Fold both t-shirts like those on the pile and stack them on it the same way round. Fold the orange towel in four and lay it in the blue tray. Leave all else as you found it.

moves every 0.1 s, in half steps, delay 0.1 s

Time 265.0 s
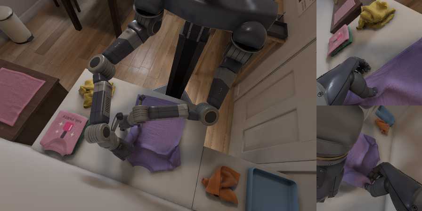C566 R472691277480597510587523457003t517540623i521558625m504557625r488553622l473555609e447638356 L479705310524597496595476482056t515488624i521417625m504416625r488419622l472418609e568656311

L523500495t500495500i500503500m500503500r500503500l500503500
L523498495t500501500i500501500r500499500l500498500
L523498493i500502500m500503500l500498500
L522500494
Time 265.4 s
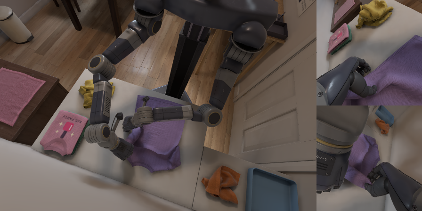C566 R472691277480597510587523457003t517540623i521558625m504557625r488553622l473555609e447638356 L483705309524597495595476482050t515485624i521420626m504419625r488421622l472418609e573658310

L521500497
L516500512
L512500525
L510498532e507504502
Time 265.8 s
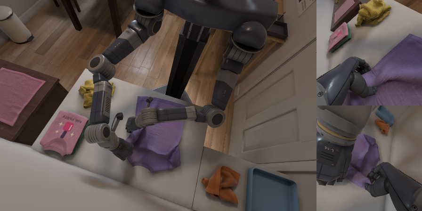C566 R472691277480597510587523457003t517540623i521558625m504557625r488553622l473555609e447638356 L487705310524597496595476482050t515486624i521421626m504421625r488420622l472418609e576660310

L510498532e506504500
L508500533e506506503
L508500533
L510498532
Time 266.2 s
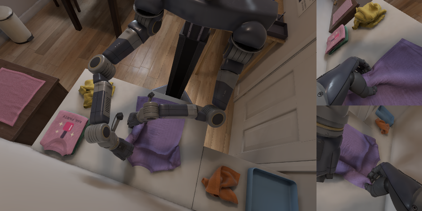C566 R472691277480597510587523457003t517540623i521558625m504557625r488553622l473555609e447638356 L489705317524597495595476482050t515486624i521421626m504421625r488420622l472418609e577661311

L510498532
L508500533
L508500533
L508498533
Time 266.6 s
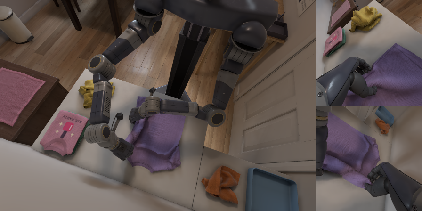C566 R472691277480597510587523457003t517540623i521558625m504557625r488553622l473555609e447638356 L490705323524597495595476483050t515486624i521421626m504421625r488420622l472418609e578663313

L509498530
L506500519
hold
hold
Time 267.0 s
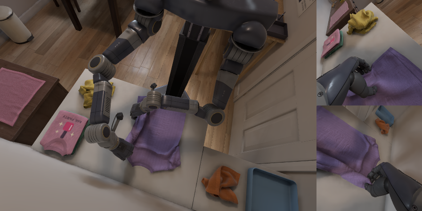C566 R472691277480597510587523457003t517540623i521558625m504557625r488553622l473555609e447638356 L491705328524597495595476483050t515486624i521421626m504421625r488420622l472418609e579665314

L501498501
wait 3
L500498503
hold
hold
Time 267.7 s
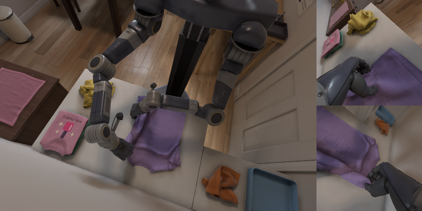C566 R472691277480597510587523457003t517540623i521558625m504557625r488553622l473555609e447638356 L491705328524597495595476482050t515486624i521421626m504421625r488420622l472418609e578664314

hold
R498492504499500499500 L486498497t500502500i500498500m500497500r500498500l500498500
R497486506 L471496492t500503500i500496500m500496500r500497500
R494484505497500497500 L470494479t500503500l500498500
R497484506 L476496465t500503500m500498500r500497500l500498500
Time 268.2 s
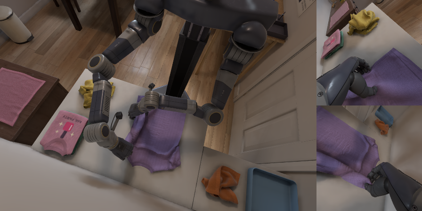C566 R471690278481598509588521457003t517540623i521558625m504557625r488553622l473555609e446638357 L487704327524597496595476482055t515488624i521418626m504418625r488418622l472416609e574662313

R500484506499500496500 L481498458i500499500r500498500
R500484506 L483498458t500502500i500498500m500498500r500498500l500498500
R498484504 L486498458e488480490
R500482503499500499500 L488498457t500501500r500499500e489480488
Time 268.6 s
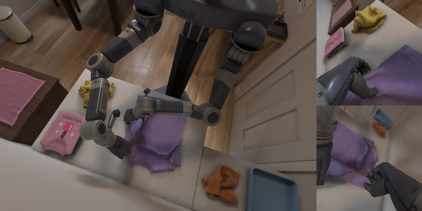C566 R470687278483598508588519457003t517540623i521558625m504557625r488553622l473555609e445637358 L482704318524597496595476482060t515491624i521416626m504416625r488415622l472413609e571658311

R501482504 L492500456l500499500
R501486504 L498500459
R503490503 L501498475
hold
